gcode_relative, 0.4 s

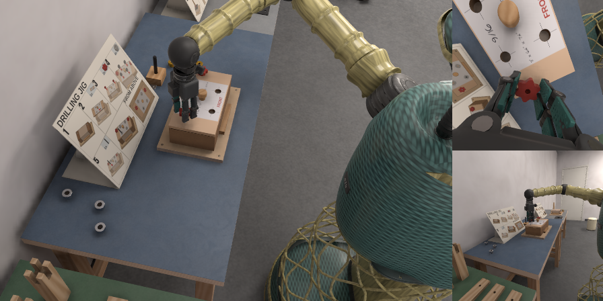R 683 -246 162, -1 0 -100, -63 78 1, 38. Base. Camera 560 635 1115, -2 -61 -79, -99 -7 7

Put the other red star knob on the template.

G91 G1 X-0.3 Y0.4 Z-1.5 A0.0 B0.0 C0.0 S0.0
